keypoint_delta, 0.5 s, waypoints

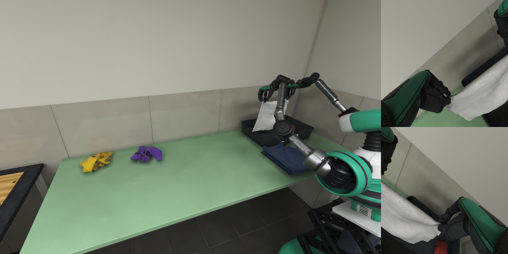R 730 395 1301, -9 98 19, -42 -21 88, 0, tips 16 35 125, 22 49 125, 8 50 125, -13 47 122, -28 49 110. L 532 392 1227, -7 98 20, 29 21 -93, 0, tips 15 -35 124, 22 -50 125, 2 -48 126, -13 -46 121, -28 -49 110. Base. Camera 774, 0 45 89, 100 -1 0

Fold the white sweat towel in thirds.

R499500499500500501500500501t505538481i497479489m497490495r500500499l500500500 L499500500500500499500500499t505462481i496522489m502511493r500500500 B468605498
